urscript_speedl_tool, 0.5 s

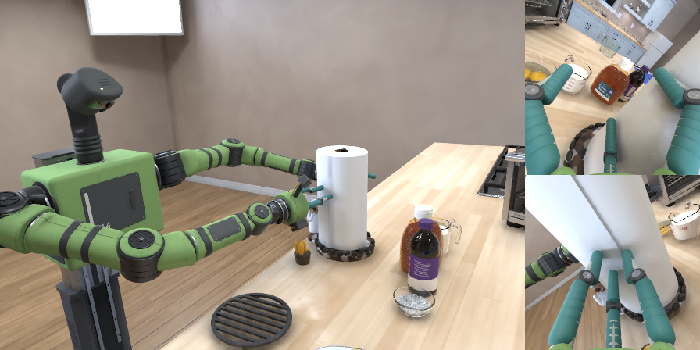R 143 354 984, 79 0 61, 61 -1 -79, 29. L 288 354 1083, 69 0 -73, -36 -87 -34, 102. Camera 545, -2 28 96, 100 7 0

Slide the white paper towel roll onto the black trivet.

speedl(in_tool([0.103, 0.000, 0.000, 0.00, 0.00, 0.00]), a=5) # right
rq_move(183) # right
speedl(in_tool([0.052, 0.089, 0.000, 0.00, 0.00, 0.00]), a=5) # left
rq_move(0) # left
